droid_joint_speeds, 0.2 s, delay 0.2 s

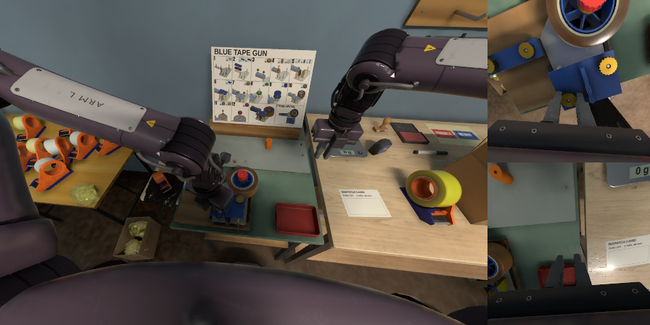R joints 129 39 -125 104 -75 26 -31, 484 -206 1043, 0 0 -100, 0 -100 0, 16. L joints 121 33 -119 137 -64 10 -16, 315 112 959, 0 0 -100, -42 -91 0, 22. Torso joints 735. Base. Head 6 53. Camera 130 7 1438, 60 6 -80, 10 -100 0

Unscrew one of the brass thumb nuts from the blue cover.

[0.00, 0.00, 0.00, 0.00, 0.00, 0.00, 0.00, 0.85, -0.10, 0.03, 0.10, -0.01, -0.10, -0.02, 1.96, 0.89, -0.001, 0.000, 0.000, 0.00, 0.00, 0.00]
